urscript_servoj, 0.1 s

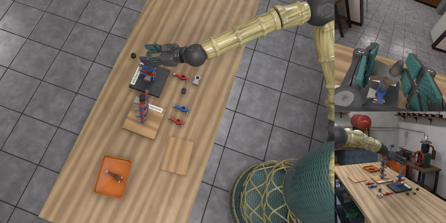R joints 138 33 41 96 -115 -38 -100, 969 -206 244, 87 0 -50, 1 -100 1, 50. Torso joints 482. Camera 689 436 1364, 9 -36 -93, -94 -35 4
servoj([2.4020, 0.5712, 0.7240, 1.6747, -2.0107, -0.6641, -1.7468])
rq_move(142)
set_torso([0.482])

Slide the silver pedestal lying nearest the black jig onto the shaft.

servoj([2.3487, 0.5847, 0.7224, 1.7086, -2.1362, -0.6673, -1.6431])
rq_move(164)
